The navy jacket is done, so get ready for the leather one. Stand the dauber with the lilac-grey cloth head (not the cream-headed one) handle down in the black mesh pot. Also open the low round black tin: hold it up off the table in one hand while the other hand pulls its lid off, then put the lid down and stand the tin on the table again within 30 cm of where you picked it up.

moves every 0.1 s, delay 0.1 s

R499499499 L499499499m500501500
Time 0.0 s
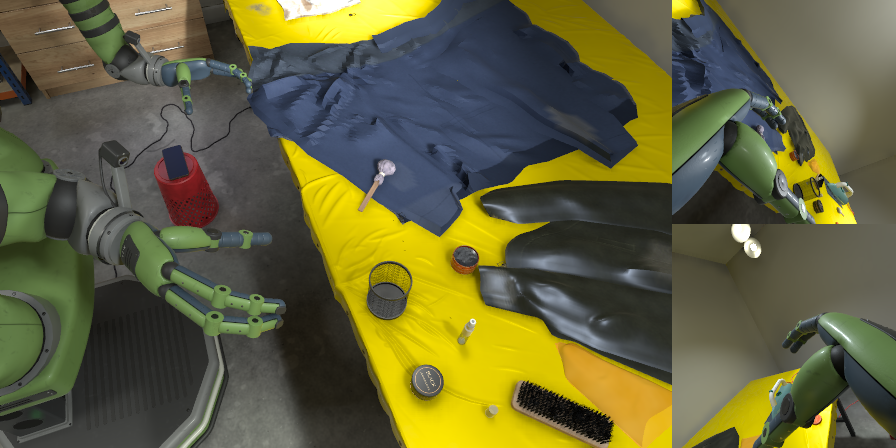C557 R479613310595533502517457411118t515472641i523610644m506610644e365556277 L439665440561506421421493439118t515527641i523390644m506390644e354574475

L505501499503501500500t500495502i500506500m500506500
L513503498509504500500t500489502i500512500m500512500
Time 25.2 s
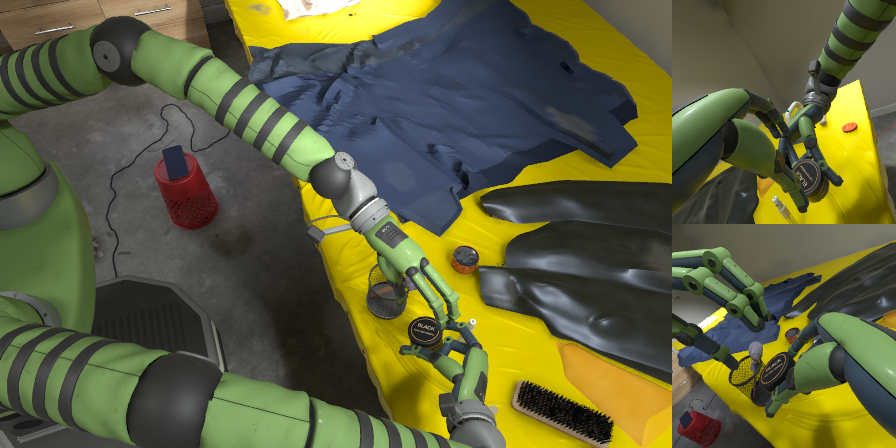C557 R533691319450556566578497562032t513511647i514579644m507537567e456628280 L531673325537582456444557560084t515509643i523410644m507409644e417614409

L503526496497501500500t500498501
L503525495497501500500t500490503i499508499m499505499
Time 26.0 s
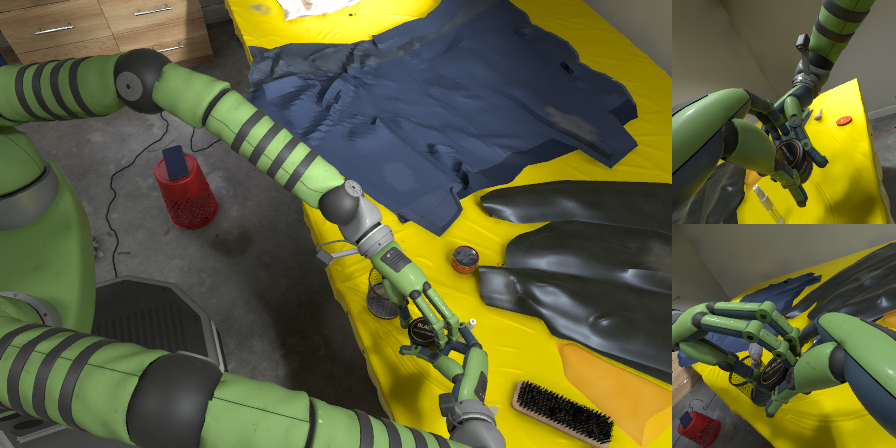C557 R533691319450556566578497562032t513511647i514579644m507537567e456628280 L533687322536581453444559559075t515504645i523414644m506413644e421627406

hold
Lt500497501i500503500m500503500
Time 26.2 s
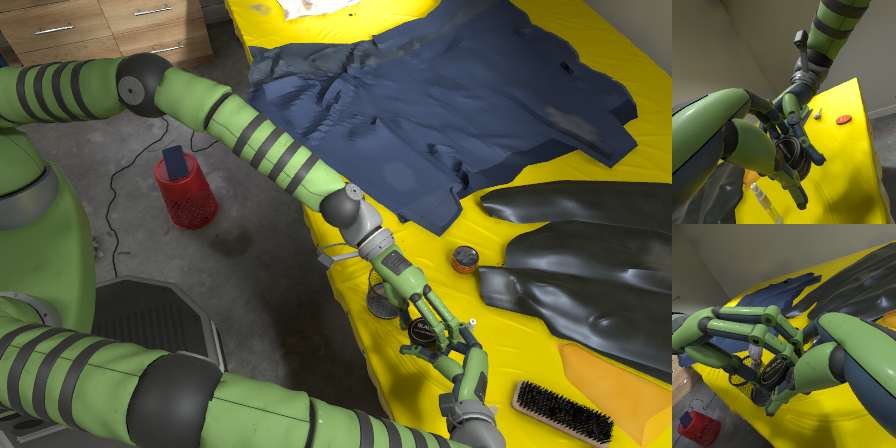C557 R533691319450556566578497562031t514512648i513579645m507537567e456628280 L533689321536581453445559559079t515506644i523412644m506411644e421628406

Lt500495501i500505500m500505500
Lm500505500
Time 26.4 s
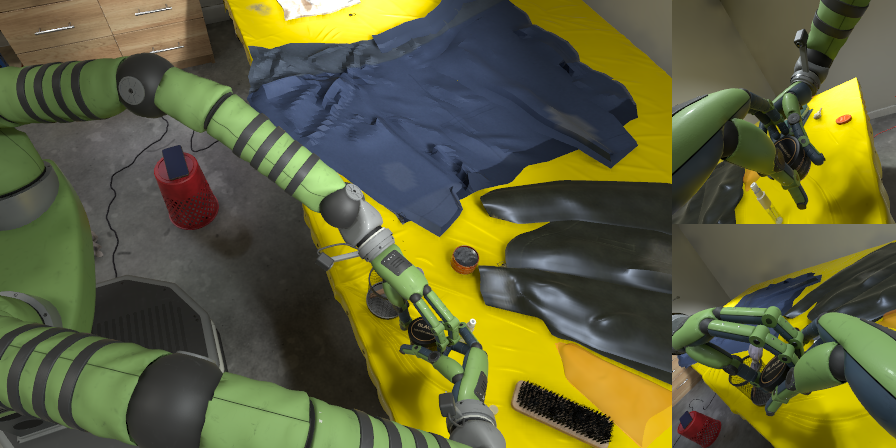C557 R533691319450556566578497562031t514512648i513579645m507537567e456628280 L533689321536581453445559559077t515505644i523413644m506413644e421628406

Lt500496501i500505500m500505500
Lt500501500i500505500m500505500
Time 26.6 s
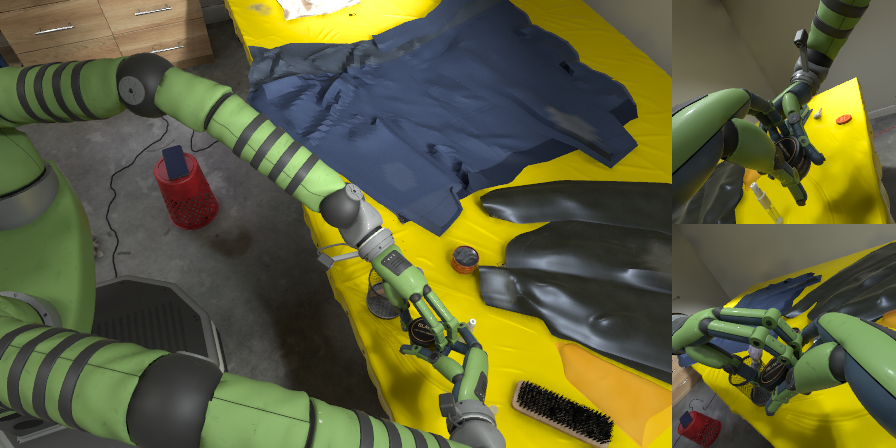C557 R533691319450556566578497562031t514512648i513579645m507537567e456628280 L533689321536581453445559559071t515502645i523416644m506416644e421628406

Li500505500m500505500
Li500505500m500501500
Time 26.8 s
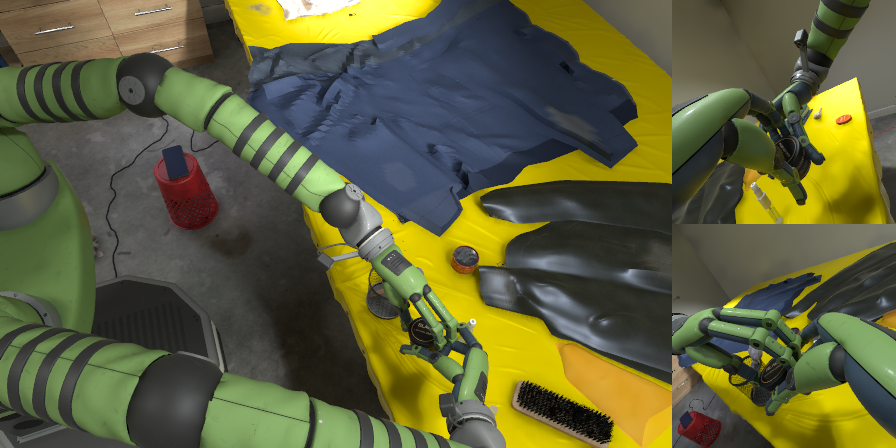C557 R533691319450555566578497562031t514512648i513579645m507537567e456628280 L533689321536581453445559559069t515503645i523419644m506419644e421628406

Li500505500m500499500
Li500501500m500501500
Lt500485503i499508498m500506499
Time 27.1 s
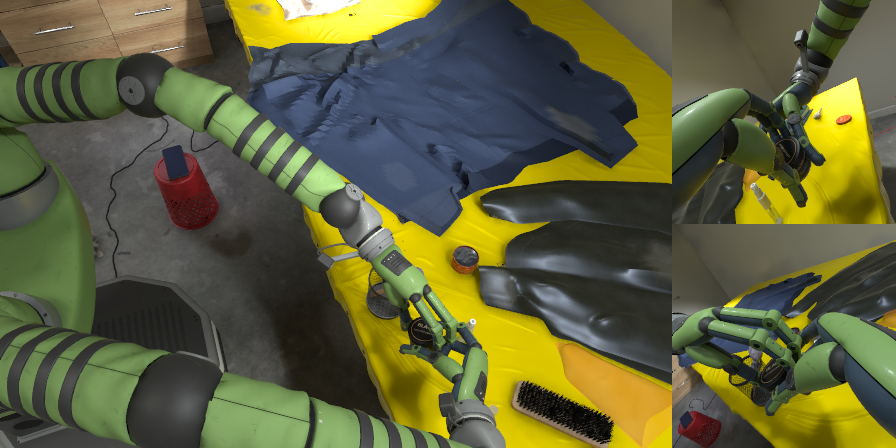C557 R533691319450555566578497562031t514512648i513579645m507537567e456628280 L533689321536581453445559559068t515504644i523421644m506419644e421628406

Lt501469505i499518496m500511498
Lt501459503i498525493m500514496
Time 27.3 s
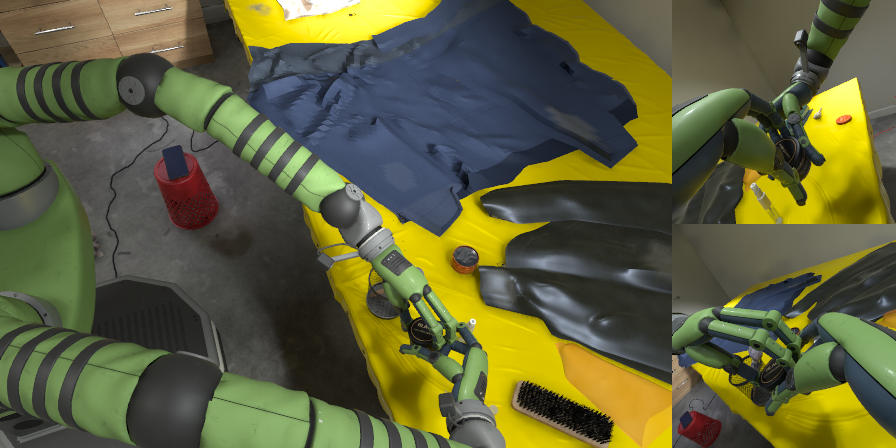C557 R533691319450556566578497562031t514512648i513579645m507537567e456628280 L533689321536581453445559559064t515500645i523422644m506420644e421628406

Li498525493m500515496
Lt501465500i497528492m500517495
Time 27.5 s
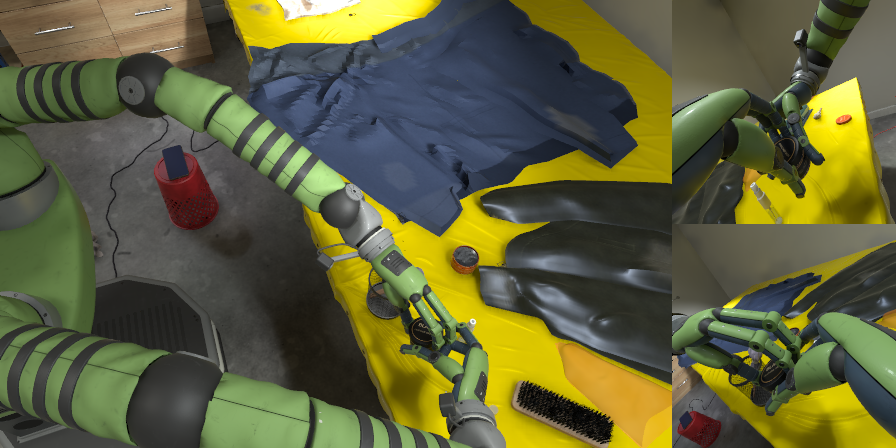C557 R533691319450556566578497562031t514512648i513580645m507537567e456628280 L533689321536581453445559559058t515494648i524422644m506420644e421628406

Lm500518495
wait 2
L498496501
L497493502
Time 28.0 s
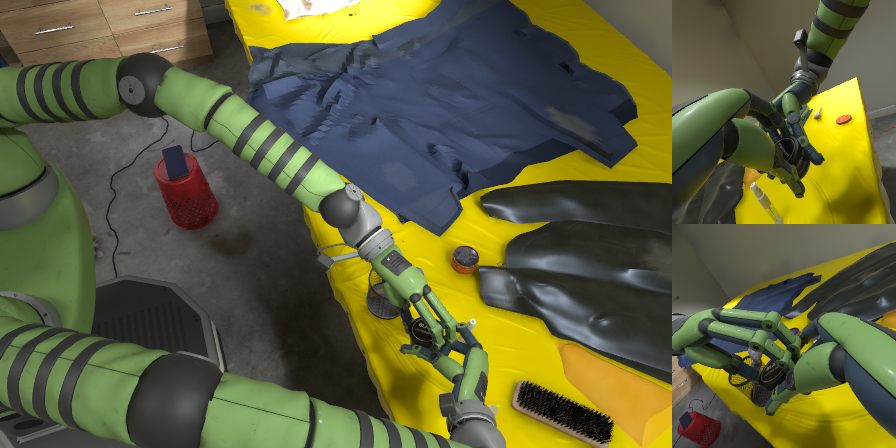C557 R533691319450555566578497562031t514513648i513580645m507537567e456628280 L533689321536581453444559559058t514495647i523422644m506420644e421628406

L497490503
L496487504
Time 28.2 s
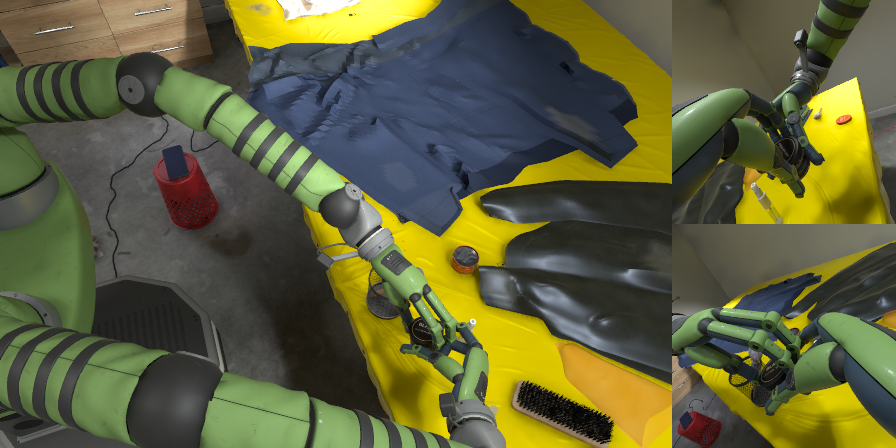C557 R533690319450555566578497562031t514512648i513580645m507537567e456628280 L533688321536581453444559559058t514495647i523422644m506420644e421628406

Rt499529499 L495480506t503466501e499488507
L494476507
